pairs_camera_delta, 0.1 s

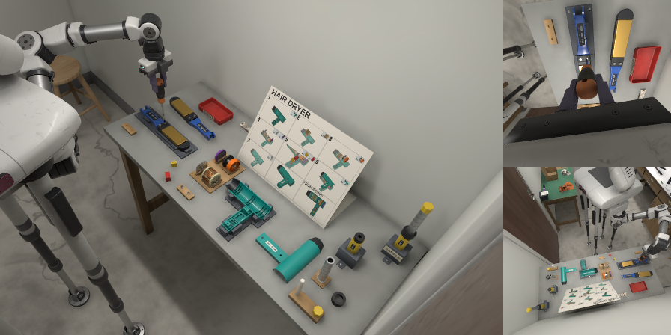R -330 -292 1307, -7 65 75, 62 -57 55, 31. Base. Camera 1021, 7 -66 -75

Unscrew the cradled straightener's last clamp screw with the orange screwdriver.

position x=-1 y=+3 z=+4 rotation rx=+1.7 ry=-16.4 rz=-18.7 grip=-10 | base forward=+0 left=+0 turn_left=+0.0
